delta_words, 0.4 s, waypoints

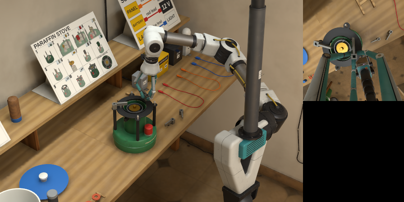R 2 1281 1769, -9 99 5, 99 9 -8, 17, tips 0 -14 200, 15 9 200, -11 7 198. Base. Camera 1534, 1 59 80, 100 -2 0

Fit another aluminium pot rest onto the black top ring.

R left 37 up 3 near 88 tipnear 1 cw 14 tipleft 2 close 15t500512496i486488494m510495496 B500500500
